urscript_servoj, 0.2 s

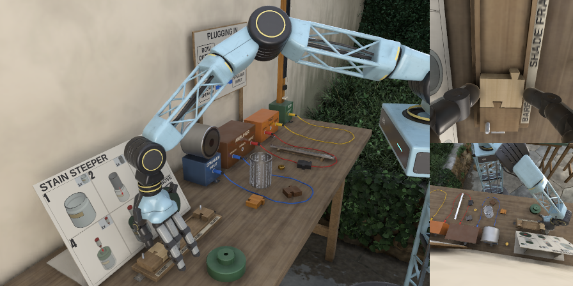R joints -4 71 38 72 -43 54 -110, 792 352 43, -5 2 -100, -94 35 5, 54, tips 0 -39 176, 30 100 174, 0 38 178, -30 99 175. Torso joints 650. Camera 452 1069 690, 21 -89 -40, -97 -22 -3
servoj([-0.0771, 1.2355, 0.6649, 1.2480, -0.7559, 0.9423, -1.9263])
rq_move(165)
set_thumb([0.000, -0.039, 0.176])
set_index([0.030, 0.100, 0.174])
set_middle([0.000, 0.038, 0.178])
set_ring([-0.030, 0.099, 0.175])
set_torso([0.650])

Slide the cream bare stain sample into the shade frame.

servoj([-0.0605, 1.2112, 0.6666, 1.2769, -0.7473, 0.9301, -1.9052])
rq_move(154)
set_thumb([0.000, -0.044, 0.176])
set_index([0.030, 0.102, 0.173])
set_middle([0.000, 0.042, 0.178])
set_ring([-0.030, 0.100, 0.174])
